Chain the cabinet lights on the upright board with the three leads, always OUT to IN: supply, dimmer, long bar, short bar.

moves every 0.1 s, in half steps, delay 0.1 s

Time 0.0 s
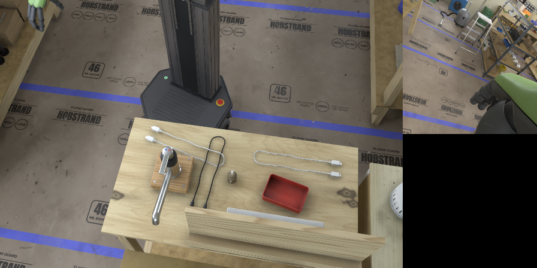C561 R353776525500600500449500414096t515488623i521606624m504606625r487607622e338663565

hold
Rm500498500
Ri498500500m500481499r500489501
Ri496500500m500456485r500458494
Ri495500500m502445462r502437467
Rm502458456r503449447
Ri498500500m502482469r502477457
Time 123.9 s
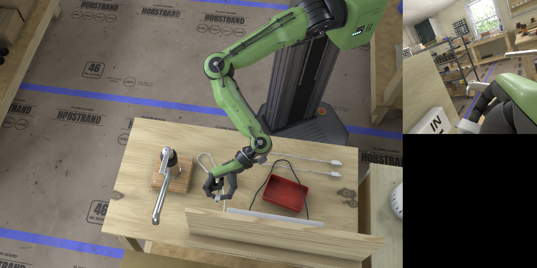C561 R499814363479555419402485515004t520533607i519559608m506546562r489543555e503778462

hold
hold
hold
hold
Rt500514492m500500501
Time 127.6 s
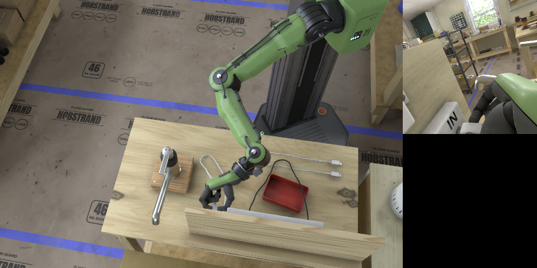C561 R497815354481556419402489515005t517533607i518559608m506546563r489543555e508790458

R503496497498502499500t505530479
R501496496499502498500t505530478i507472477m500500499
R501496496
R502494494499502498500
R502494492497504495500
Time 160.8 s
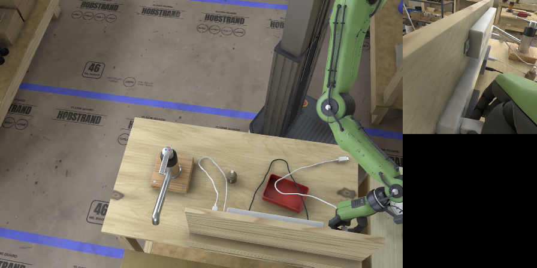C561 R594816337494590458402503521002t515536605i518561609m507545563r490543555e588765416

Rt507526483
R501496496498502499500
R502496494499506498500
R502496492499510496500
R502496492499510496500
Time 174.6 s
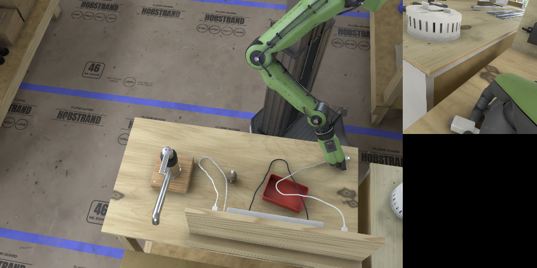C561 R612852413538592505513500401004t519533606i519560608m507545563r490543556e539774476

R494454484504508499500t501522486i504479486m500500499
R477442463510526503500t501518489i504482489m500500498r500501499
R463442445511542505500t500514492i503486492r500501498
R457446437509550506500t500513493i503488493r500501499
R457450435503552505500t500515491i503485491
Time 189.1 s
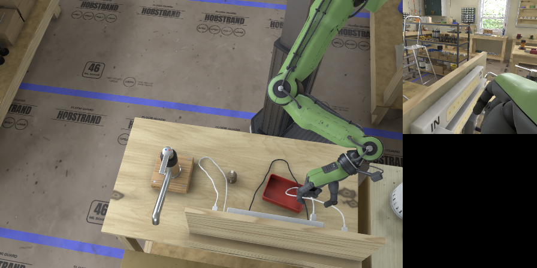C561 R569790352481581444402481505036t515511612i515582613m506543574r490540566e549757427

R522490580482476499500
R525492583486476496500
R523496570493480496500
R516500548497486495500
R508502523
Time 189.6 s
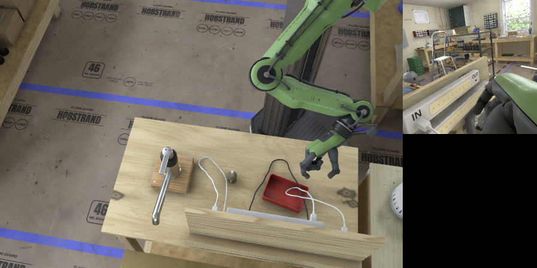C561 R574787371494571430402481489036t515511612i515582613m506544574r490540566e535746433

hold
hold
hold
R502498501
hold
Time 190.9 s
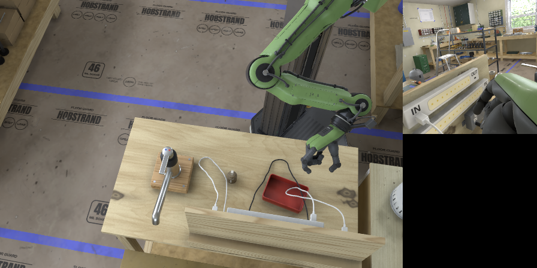C561 R575787374497571430403482486036t515511612i515582613m506544574r490540566e534744433

done
